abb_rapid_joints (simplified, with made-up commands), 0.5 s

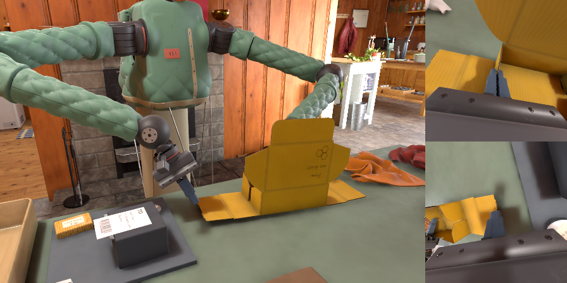R joints 85 59 -110 113 -110 40 -102, 737 -247 64, 33 36 -87, -20 -88 -44, 0. L joints 64 46 -93 111 9 -52 82, 815 128 43, 79 -22 -58, -23 -97 5, 3. Torso joints 683. Base. Camera 1364 -546 470, -82 47 -33, 50 87 -1
T_ROB_R: MoveAbsJ [85.4,59.2,-109.8,113.4,-110.0,40.4,-102.4], v10, fine, tool0;
T_ROB_R: g_MoveTo 0.0;
T_ROB_L: MoveAbsJ [64.4,46.4,-92.9,110.8,9.3,-51.7,82.4], v10, fine, tool0;
T_ROB_L: g_MoveTo 2.6;
Set_torso [683.0];
Set_base [0.0,0.0,0.0];

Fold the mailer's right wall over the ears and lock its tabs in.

T_ROB_R: MoveAbsJ [85.5,59.1,-109.8,113.3,-109.9,40.4,-102.4], v10, fine, tool0;
T_ROB_L: MoveAbsJ [61.5,48.6,-89.4,109.9,10.9,-43.0,87.3], v30, fine, tool0;
T_ROB_L: g_MoveTo 0.0;
